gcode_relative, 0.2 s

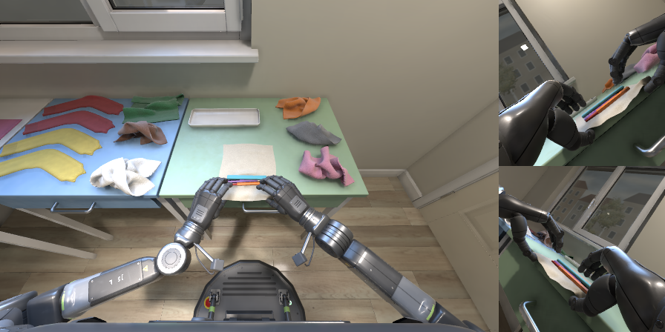R 378 -49 780, 55 55 -62, 44 44 78, 46, tips 15 17 124, 21 77 125, 4 77 125, -13 77 122, -28 79 109. L 380 75 781, 74 -34 -59, -53 26 -81, 45, tips 15 -17 124, 21 -77 126, 3 -77 125, -13 -77 122, -28 -79 109. Base. Head 0 48. Camera 127 0 1290, 58 0 -82, 0 -100 0

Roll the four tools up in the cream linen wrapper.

T1 G91 G1 X0.2 Y-0.1 Z-0.9 A0.0 B-0.5 C-0.5 S39.8
T1 M100 (thumb) -0.8 2.1 0.0
T1 M100 (index) 0.0 -2.3 0.0
T1 M100 (middle) -0.7 -1.4 0.1
T1 M100 (ring) 0.0 0.4 0.0
T1 M100 (little) 0.0 1.3 0.0
T2 G91 G1 X-1.0 Y1.0 Z-1.3 A0.0 B0.0 C0.0 S39.0
T2 M100 (thumb) 0.0 -0.3 0.0
T2 M100 (index) 0.0 2.0 0.0
T2 M100 (middle) 1.0 1.6 0.0
T2 M100 (ring) 0.0 -1.2 0.0
T2 M100 (little) 0.0 -2.1 0.0
